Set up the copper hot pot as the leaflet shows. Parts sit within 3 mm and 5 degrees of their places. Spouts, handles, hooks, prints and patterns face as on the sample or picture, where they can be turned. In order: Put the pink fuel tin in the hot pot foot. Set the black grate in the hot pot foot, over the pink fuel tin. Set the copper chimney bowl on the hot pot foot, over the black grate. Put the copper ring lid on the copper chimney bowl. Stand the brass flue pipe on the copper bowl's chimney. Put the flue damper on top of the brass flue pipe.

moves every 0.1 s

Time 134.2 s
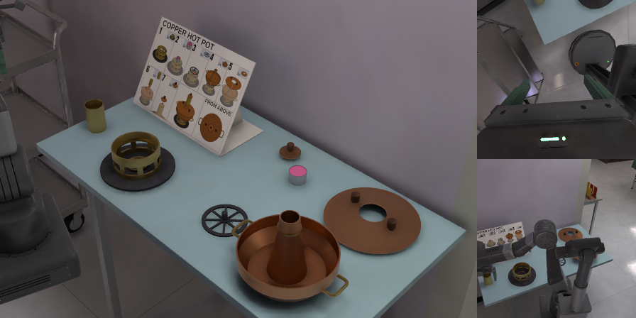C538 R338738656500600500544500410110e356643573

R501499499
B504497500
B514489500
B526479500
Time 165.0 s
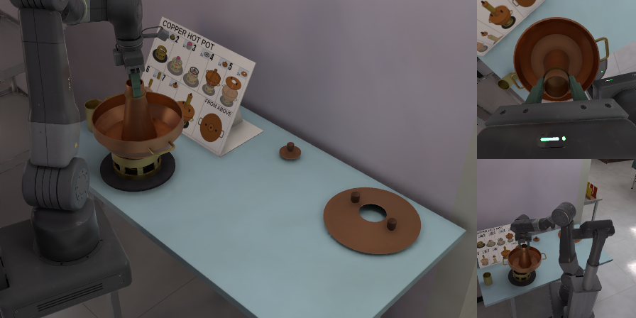C538 R429750640500600500528500404048e402643566

R486500514
R493499507
hold
hold
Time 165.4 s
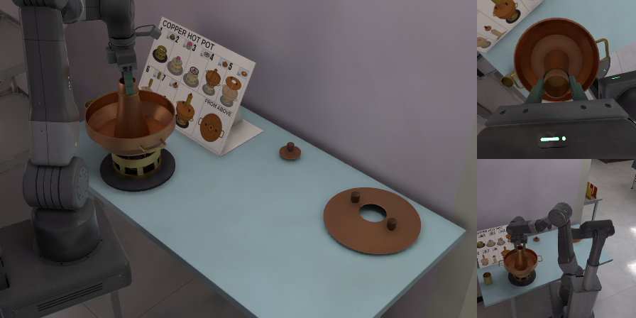C538 R425751644500600500529500404048e401643569

R500496500
hold
R500497499
R501499498500498499500
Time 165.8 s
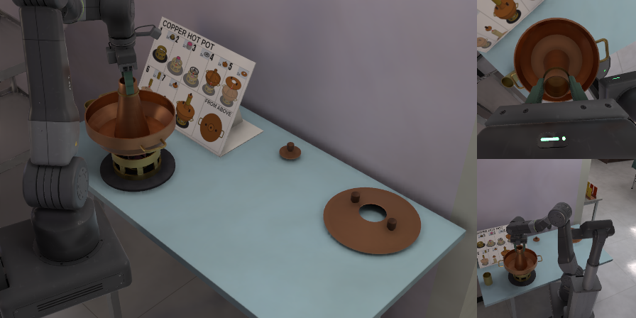C538 R426752645500600500529500404048e402643570

R501503498501495498500
R501508499501493498500
R500511499500494499500
R500511498
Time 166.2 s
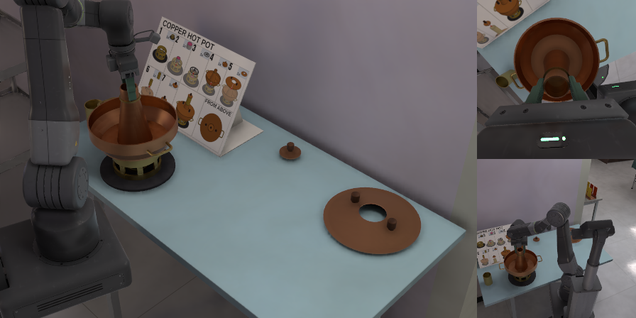C538 R426757645503600501537500407048e401644572

R500508498
R500505498
R500502498
R500500499
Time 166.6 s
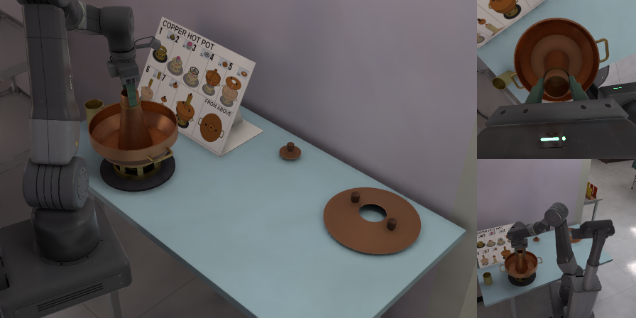C538 R426761644503600501537500407048e402645574

R500501499500500500518
hold
R500500499500500500500
hold
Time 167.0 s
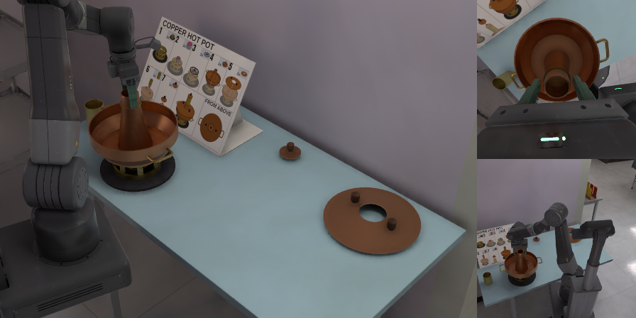C538 R426761645503600501537500407066e402645575

hold
hold
R500500499
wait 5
R501499497
hold
